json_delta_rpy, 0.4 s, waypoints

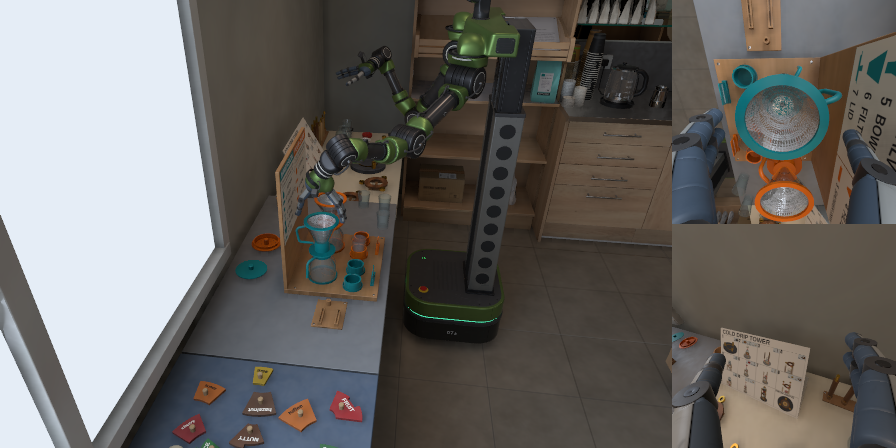R 597 -218 397, 85 39 -34, 42 -91 0, 126, tips 0 -75 146, 12 74 147, -12 74 147. L 527 795 256, 0 0 -100, 99 -11 0, 126, tips 0 75 145, 12 -74 146, -12 -73 147. Base. Camera 258 2173 1075, 13 -84 -52, -99 -15 -1

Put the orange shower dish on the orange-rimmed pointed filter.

{"right": {"position": {"x": -0.1, "y": -0.3, "z": -0.1}, "rotation": {"roll": 0.1, "pitch": 0.0, "yaw": 0.0}, "thumb": {"thumb_x": 0.0, "thumb_y": 0.1, "thumb_z": 0.0}}, "left": {"position": {"x": 1.4, "y": -83.1, "z": 30.6}, "rotation": {"roll": 10.2, "pitch": -0.9, "yaw": -9.3}, "grip": 0.83, "thumb": {"thumb_x": 0.0, "thumb_y": -14.4, "thumb_z": 0.2}, "index": {"index_x": 0.0, "index_y": 15.0, "index_z": 0.2}, "middle": {"middle_x": 0.0, "middle_y": 13.5, "middle_z": 0.2}}, "base": {"forward": -0.1, "left": -0.3, "turn_left": 0.0}}
